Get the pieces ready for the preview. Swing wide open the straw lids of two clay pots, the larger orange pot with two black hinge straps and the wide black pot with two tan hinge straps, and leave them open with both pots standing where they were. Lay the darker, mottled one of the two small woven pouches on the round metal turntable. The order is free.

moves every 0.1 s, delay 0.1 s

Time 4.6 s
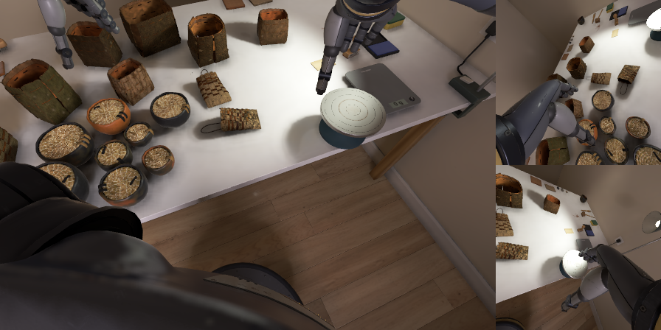C560 R533562333500600500540500592096t515488623i521606624m504606625r487607622l472604602e598524279 L427566352500600500460500408096t515512623i521394624m504394625r487393622l472396602e374567284

hold
Le502503503
Le505508507
Le506511508
Le507512509
Le508513509
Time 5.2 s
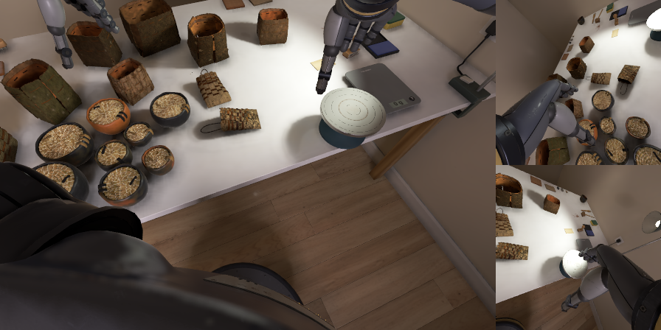C560 R533562333500600500540500592096t515488623i521606624m504606625r487607622l472604602e598524279 L427566352500600500460500408096t515512623i521394624m504394625r487393622l472396602e375569286

Le510514511
Le511515512
Le512515513
Le513515514
Le515515515
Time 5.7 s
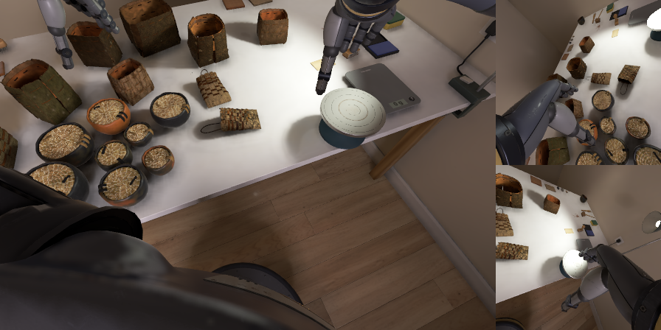C560 R533562333500600500540500592096t515488623i521606624m504606625r487607622l472604602e598524279 L427566352500600500460500408096t515512623i521394624m504394625r487393622l472396602e381578293

Le515514514
hold
hold
hold
L511506503500497501500t500499500r500502500l500501501e494493496
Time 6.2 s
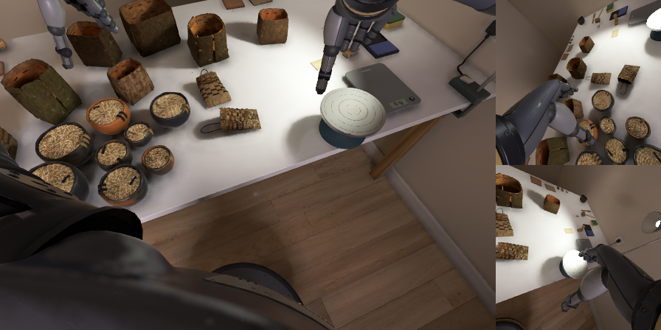C560 R533562333500600500540500592096t515488623i521606624m504606625r487607622l472604602e598524279 L427566352500600500460500408096t515512623i521394624m504394625r487393622l472396602e386583298

L524514507500494502500t500494502i500503501m500502500e486482491
L535520510501492503500t500499501i500502501e485472495
L540523511501490503500i500501500e491469505
L535520510501491503500e496468511
L528516509501493502500e497471511
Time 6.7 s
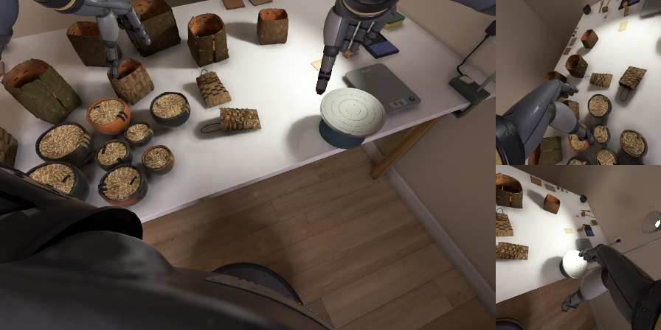C560 R533562333500600500540500592096t515488623i521606624m504606625r487607622l472604602e598524279 L442575357495600500473498404096t515510623i521398625m504396625r487395622l472397603e381572297

L524515507501494501500i500497499e508488517
L526516508500493501500e522514527
L535521511500491502500
L542525514501490504500e547531540
L544527514501489505500e550526536
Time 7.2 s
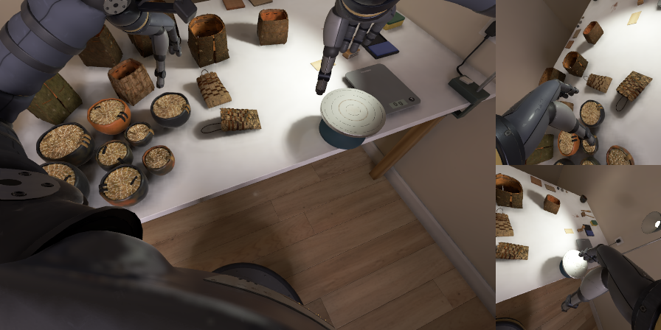C560 R533562333500600500540500592096t515488623i521606624m504606625r487607622l472604602e598524279 L458586362490600499488498401096t515511623i521399626m504396625r487395622l472397603e390572310

L543528512501489504500e550525528
L541530511501489504500
L539532511501489504500
L538533511501489504500
L535532511501491503500e536509510
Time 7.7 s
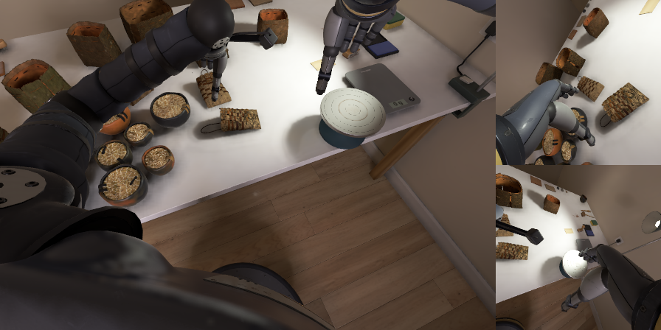C560 R533562333500600500540500592096t515488623i521606624m504606625r487607622l472604602e598524279 L481602369482598497510499400096t515510623i521398626m504396625r487395622l472397603e418585325

L529529509501494502500e528505507
L521523507501496501500e522506503
L515516504
L509510502500500500500
hold
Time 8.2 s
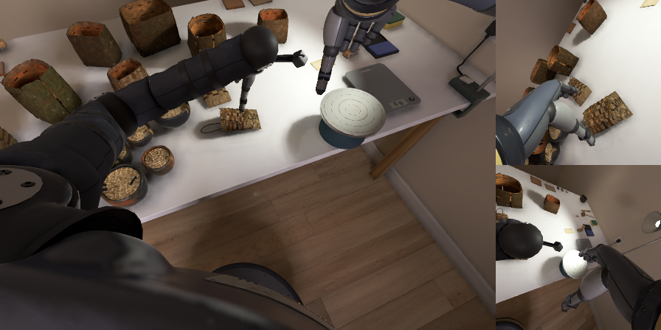C560 R533562333500600500540500592096t515488623i521606624m504606625r487607622l472604602e598524279 L493615373479598496518500402096t515510623i521398625m504396625r487395622l472397603e433589328

L501501500
hold
hold
L499510500500499500500
L499523500500498500500
L500533500500498500500
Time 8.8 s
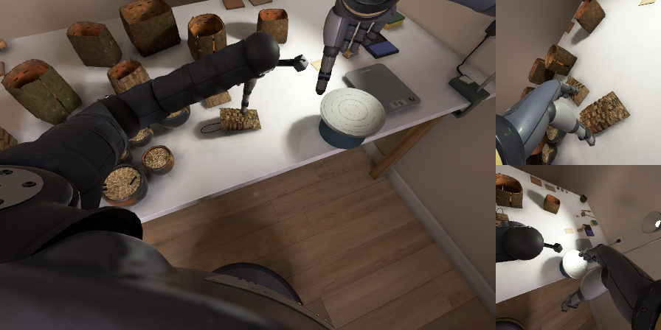C560 R533562333500600500540500592096t515488623i521606624m504606625r487607622l472604602e598524279 L494619373479598496519500402096t515510623i521398625m504396625r487395622l472397603e434590327

L500537501
L500536501
L501532500t500494501i500502500m500504500r500504500l500501501
L501524500t500493501i500503500m500505500r500505500l500502501e499506496
L500517499i500502500m500505500r500505500l500503501e499503498
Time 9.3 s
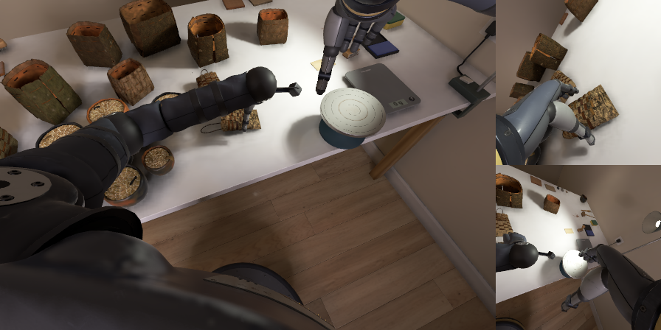C560 R533562333500600500540500592096t515488623i521606624m504606625r487607622l472604602e598524279 L494638373479598496520500402093t515508624i521401626m504398625r488397622l472397603e434597322

L499509500500499499500i500498499m500505500r500505500l500504502
L500504500m500505500r500505500l500505502
L500502500500500500500m500505500r500505500l500505502
Lt500506499i500491498m500505500r500505500l500505502
L500501500m500505500r500505500l500506501
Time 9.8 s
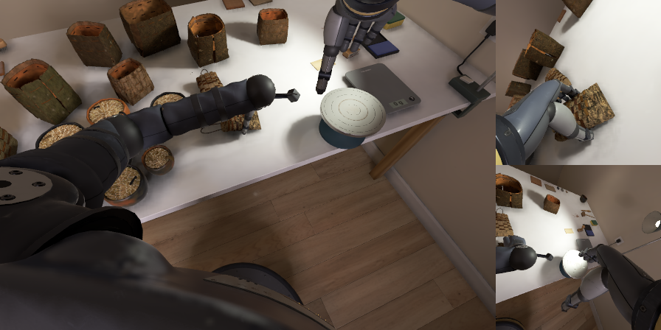C560 R533562333500600500540500592096t515488623i521606624m504606625r487607622l472604602e598524279 L494641373480598495521500402083t515503625i521405627m504406625r488405622l473409609e433598322

L500501500m500505500r500505500l500504500
Lt500501500m500505500r500505500
Lm500505500r500505500l499499499
Lm500505500r500505500l499497498
Lm500505500r500505500l499497498
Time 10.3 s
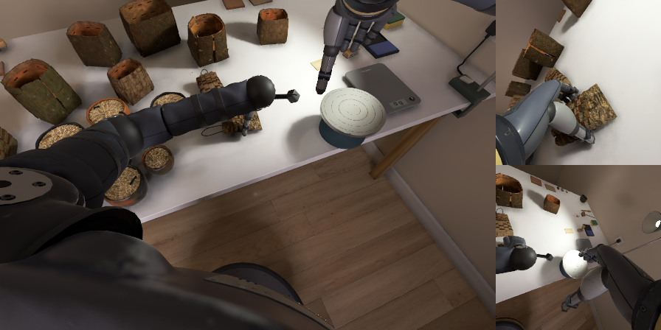C560 R533562333500600500540500592096t515488623i521606624m504606625r487607622l472604602e598524279 L494642373480598495521500402087t515508624i521398625m504413625r488413621l474417611e433598322

Lm500505500r500505500l499492498
Lt500493502i500501501m500501500r500495500l499491498
Lt500484503i500505501m500501499
Lt500476503i500510502m500503499
Lt500480503m500507499
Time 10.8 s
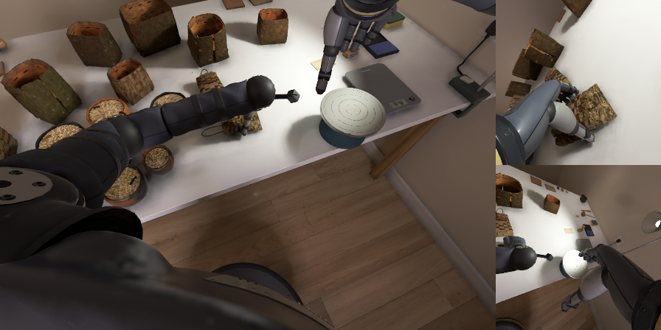C560 R533562333500600500540500592096t515488623i521606624m504606625r487607622l472604602e598524279 L494642373480598495521500402081t516504625i521402626m504413625r488412622l473411609e433598322

Lt499485502m500513499r500501500l500499500
Lt498488501r500504500
Lt498487501m501515498r500505500
R500497500 L500498499t498487501m501514498r500504500
R500492499e500492500 L500492499r500501500e500492500
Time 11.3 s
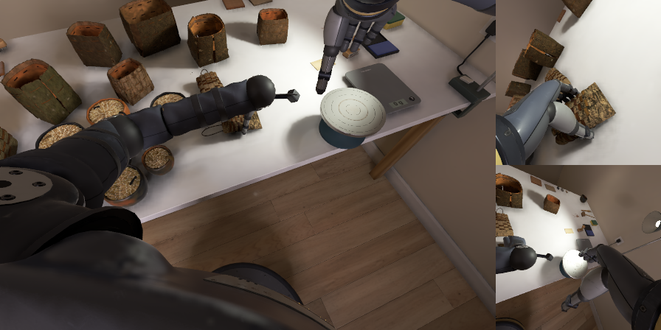C560 R533562333500600500540500592096t515488623i521606624m504606625r487607622l472604602e598524279 L494641373480598495521500402077t516502626i521408627m504412625r487412621l473410609e433598322

R500486499e501485500 L500485500e500484500
R500480499e500480500 L500480500e500480500
R500476499e500478500 L500476500e500479501
R500475500e499477500 L500474500e500478501
R500478500e500479500 L500477500e500479500
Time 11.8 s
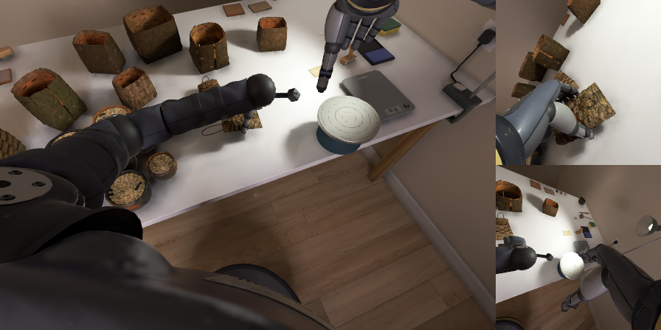C560 R533561333500600500540500592096t515488623i521606624m504606625r487607622l472604602e598525279 L494640373480598496521500402077t516502626i521408627m504412625r487412621l473410609e433599322

R500478500e500479500 L500479500t497485502i500501501r500502500e500479500
R500479500e500479500 L500479500e500479500
R500479500e500479500 L500479500e500479500
R500480500e500479500 L500480499e500480500
R500480500e500480500 L500480499e500480500
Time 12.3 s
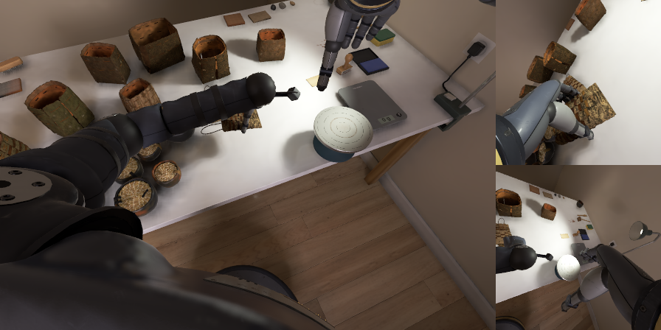C560 R533560333500600500540500592096t515488623i521606624m504606625r487607622l472604602e598524279 L494640373480598495521500402077t515502626i520408628m504412625r487412621l473410609e433599322

R500480500e500480500 L500480500e500480500
R500480500e500480500 L500480500e500480500
R500480499e500480500 L500480500e500480500
R500480499e500480500 L500480500e500480500
R500481500e501481500 L500481500e500480500
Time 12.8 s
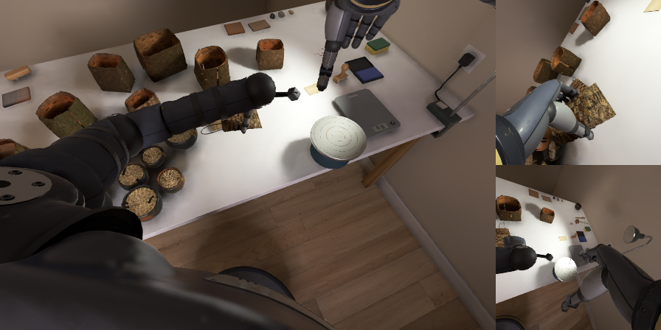C560 R533560333500600500540500592096t515488623i521606624m504606625r487607622l472604602e598524279 L494640373480598495521500402077t515502626i520408628m504412625r487412621l473410609e433599322

R501483500e501482500 L500483500e500481499
R501488500e501485501 L500488500t498486501i500501500m501513499e500483498
R500494500 L500494499
hold
hold
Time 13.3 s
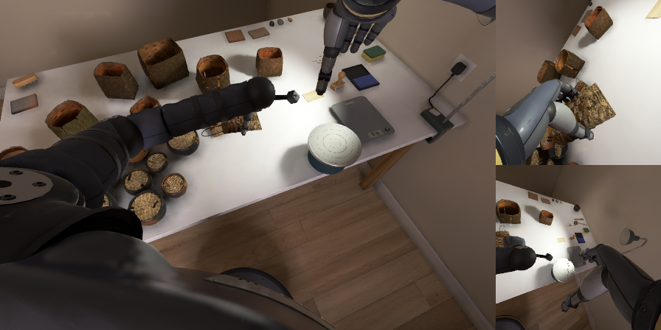C560 R533563333500600500540500592096t515488623i521606624m504606625r487607622l472604602e598524279 L494642373480598495521500402076t515502626i520409628m504412626r487412621l473410609e433598322

R500499500
hold
L501499500
L510499499500503500500
L524500497500507500500
L537502496500511500500
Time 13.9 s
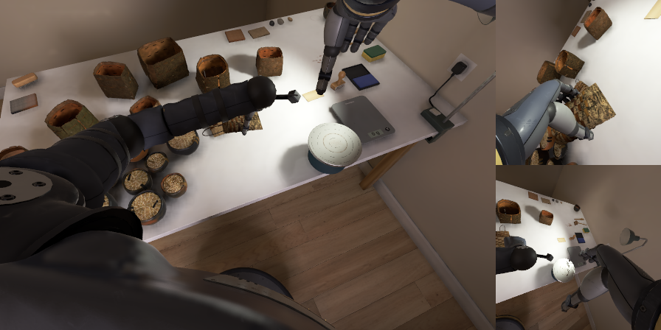C560 R533562333500600500540500592096t515488623i521606624m504606625r487607622l472604602e598524279 L496642373480598496519500402076t515502625i520409628m504412626r487412621l473410609e435598322

L547502495500514500500
L552502494500515500500
L553502493501515500500e534497504
L553502494501515500500e534495503
L552502494500515499500e535495500
